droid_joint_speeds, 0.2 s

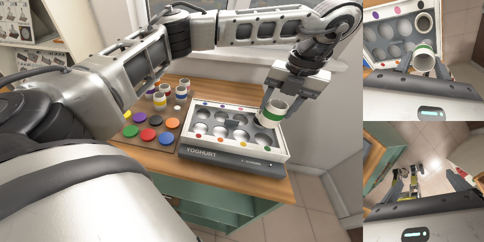R joints 150 69 -120 122 -60 103 -129, 310 -290 285, 0 0 -100, 0 -100 0, 110. L joints 96 24 -87 81 -88 96 67, 505 93 178, 4 1 -100, 16 -99 0, 55. Torso joints 388. Base. Head 46 45. Camera 97 58 443, 49 50 -71, 72 -70 0

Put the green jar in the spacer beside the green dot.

[0.00, 0.00, 0.00, 0.00, 0.00, 0.00, 0.00, 0.00, -0.07, -0.17, -0.03, -0.08, -0.05, -0.08, -0.03, 0.61, 0.000, 0.000, 0.000, 0.00, 0.00, 0.00]
